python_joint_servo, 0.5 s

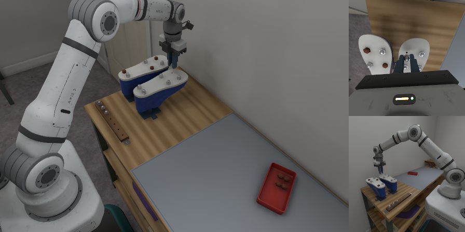R joints -22 42 72 0 66 -168, 660 244 186, 0 0 -100, 17 -98 0, 16. Torso joints 441. Base. Camera 148 -484 810, 40 55 -73, 82 -57 2
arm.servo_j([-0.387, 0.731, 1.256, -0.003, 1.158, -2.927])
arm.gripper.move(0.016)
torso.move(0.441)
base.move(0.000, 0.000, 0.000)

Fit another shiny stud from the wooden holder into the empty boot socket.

arm.servo_j([-0.388, 0.754, 1.283, -0.004, 1.109, -2.925])
arm.gripper.move(0.000)
